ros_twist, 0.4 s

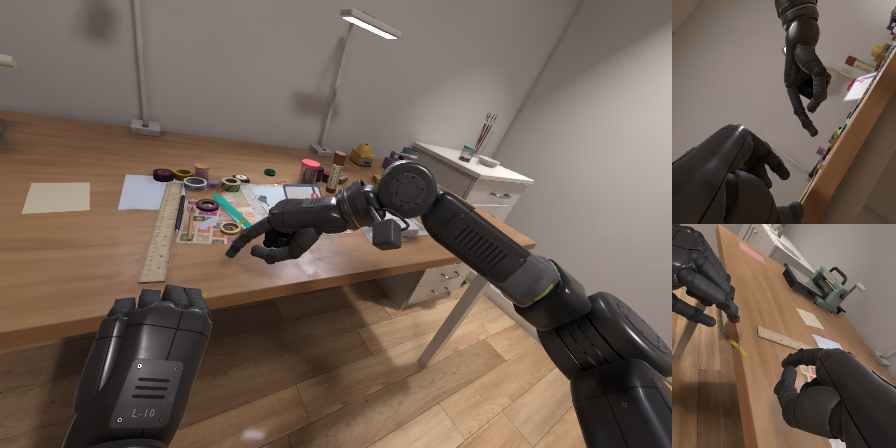R 632 -183 780, 11 17 -98, 56 80 21, 0, tips 33 78 94, 29 110 122, 6 40 64, -10 37 59, -22 38 55. L 576 -47 772, 87 4 -48, -46 42 -79, 14, tips 15 -26 125, 15 -67 126, 6 -43 74, -10 -40 66, -21 -39 60. Camera 341 -51 1047, 70 -53 -48, -46 -85 27

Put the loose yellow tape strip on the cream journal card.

right_twist: {linear: {x: 0.000, y: 0.001, z: 0.000}, angular: {x: 0.00, y: 0.00, z: 0.00}}
right_gripper: {position: 0.000}
right_thumb: {thumb_x: 0.000, thumb_y: 0.000, thumb_z: 0.000}
right_index: {index_x: 0.000, index_y: 0.000, index_z: 0.000}
right_middle: {middle_x: 0.000, middle_y: 0.000, middle_z: 0.000}
right_ring: {ring_x: 0.000, ring_y: 0.000, ring_z: 0.000}
right_little: {little_x: 0.000, little_y: 0.000, little_z: 0.000}
left_twist: {linear: {x: 0.038, y: -0.033, z: -0.036}, angular: {x: 0.00, y: 0.00, z: -0.08}}
left_gripper: {position: 0.015}
left_thumb: {thumb_x: 0.000, thumb_y: 0.000, thumb_z: 0.000}
left_index: {index_x: 0.000, index_y: 0.000, index_z: 0.000}
left_middle: {middle_x: 0.000, middle_y: 0.000, middle_z: 0.000}
left_ring: {ring_x: 0.000, ring_y: 0.000, ring_z: 0.000}
left_little: {little_x: 0.000, little_y: 0.000, little_z: 0.000}
